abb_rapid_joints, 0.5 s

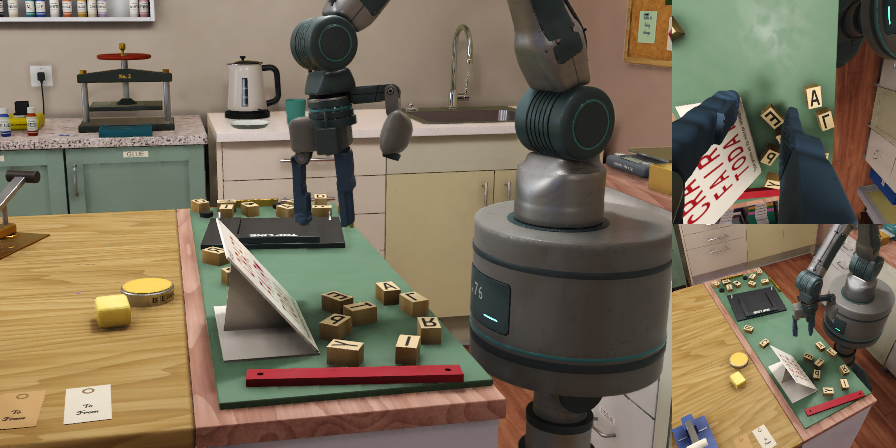R joints -13 19 115 5 50 -51, 461 118 137, -10 5 -99, -87 49 11, 48. Torso joints 221. Base. Camera 817 1267 429, -28 -93 -24, -96 29 0
MoveAbsJ [-13.1,19.0,115.3,5.1,50.4,-50.9], vmax, fine, tool0;
g_MoveTo 47.9;
Set_torso [221.4];
Set_base [0.0,0.0,0.0];

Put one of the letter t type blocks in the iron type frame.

MoveAbsJ [-23.4,29.4,111.7,3.4,49.3,-79.4], vmax, fine, tool0;
Set_base [0.0,-0.1,0.0];
